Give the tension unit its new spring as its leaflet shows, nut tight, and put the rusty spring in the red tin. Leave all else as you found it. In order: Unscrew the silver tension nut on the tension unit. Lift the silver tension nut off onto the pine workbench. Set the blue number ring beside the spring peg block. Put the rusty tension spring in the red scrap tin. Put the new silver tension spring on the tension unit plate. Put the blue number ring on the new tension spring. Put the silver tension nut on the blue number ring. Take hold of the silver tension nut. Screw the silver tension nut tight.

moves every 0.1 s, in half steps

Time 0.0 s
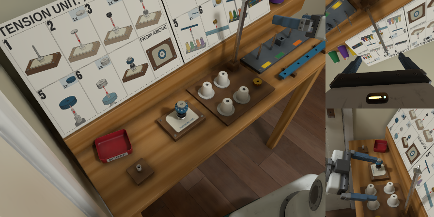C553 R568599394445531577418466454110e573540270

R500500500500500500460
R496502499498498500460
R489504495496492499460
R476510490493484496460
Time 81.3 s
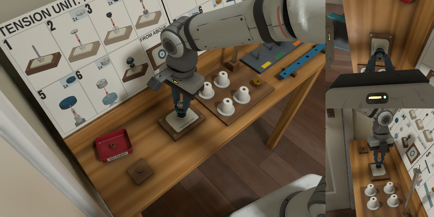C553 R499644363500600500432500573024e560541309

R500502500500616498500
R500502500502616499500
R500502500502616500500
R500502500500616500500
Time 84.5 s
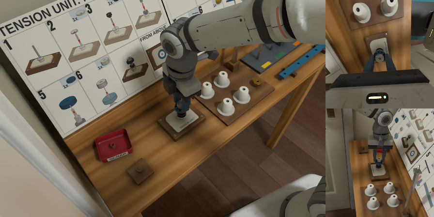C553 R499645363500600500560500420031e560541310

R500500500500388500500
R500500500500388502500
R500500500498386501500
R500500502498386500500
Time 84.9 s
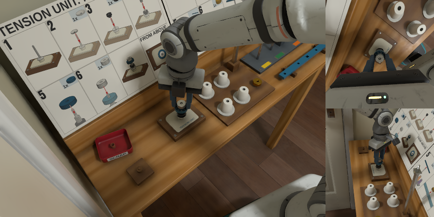C553 R499645363500600500598500479031e560541310

R500500500500386500500
R500498498500386500500
R502498499500386500500
R500500500500388500500
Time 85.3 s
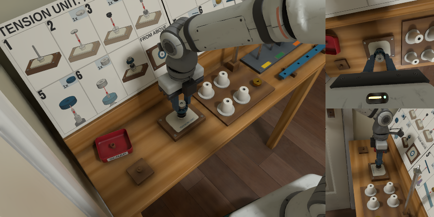C553 R499645363500600500582500557031e560541309

R500500500498388500500
R500500500498386500500
R500500502500386502500
R500500500500386502500
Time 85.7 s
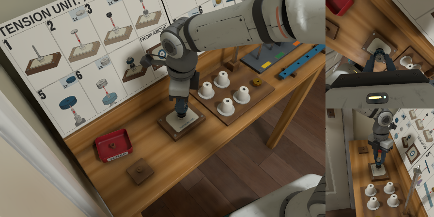C553 R499645363500600500505500600031e560541310

R500498500500388500500
R500500500500388500500
R500500500500386500500
R500500500500386500500
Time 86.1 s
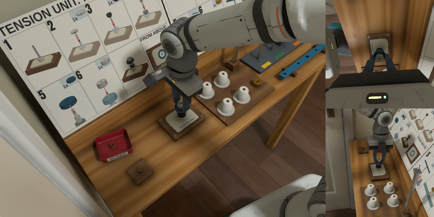C553 R499645363500600500431500572031e560541310

R500498500500386500500
R500498500498386500500
R500500500498386500500
R500500500500388502500
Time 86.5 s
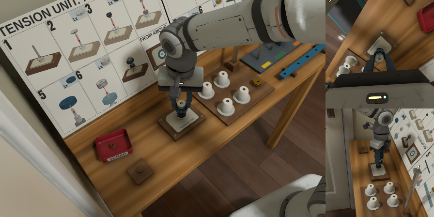C553 R499645363501600500400501498031e560541310

R502500500500388502500
R502498500500394500500
R500500500500432500500
R499500498500472500500
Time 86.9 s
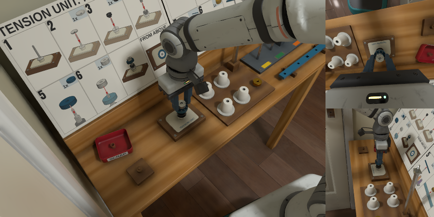C553 R499645363500600500419500442031e560541309

hold
R500500500
hold
hold
R500500500500512500488
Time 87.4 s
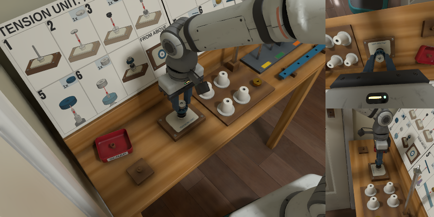C553 R499645363500600500419500442031e560541309

R500500500500530500500
R500500500500564500500
R500500500500594500500
R500500500500610500500
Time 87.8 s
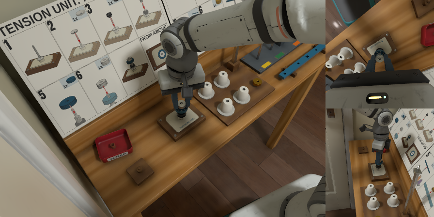C553 R499645363500600500401500489024e560541310

R500500500500614500494
R500500500500614498500
R500500500500614498500
R500500500502612499500
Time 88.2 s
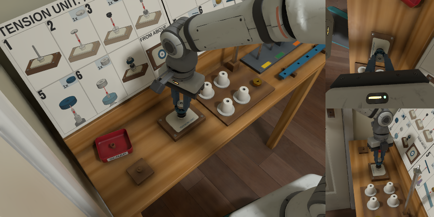C553 R499645363500600500424500565023e560541310

R500500500502614499500
R500500500500614500500
R500500500500614500500
R500500500500614500500
